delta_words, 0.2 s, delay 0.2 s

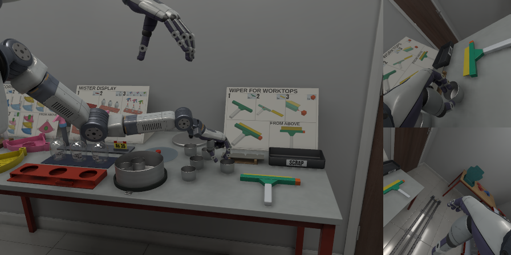R -63 75 734, 0 100 0, 98 0 -20, 96, tips 15 -12 123, 21 106 124, 4 106 125, -13 107 122, -28 104 102. L 96 519 1130, 18 98 5, -95 19 -26, 26, tips 15 -26 124, 24 -67 125, 6 -67 125, -10 -40 66, -21 -39 59. Base. Camera 583, -1 33 95, 100 4 0

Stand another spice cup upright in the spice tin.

R right 0 L right 1 down 8 near 1 tipaway 0 close 6t500495500i500504500m500505500r500500500l500500499
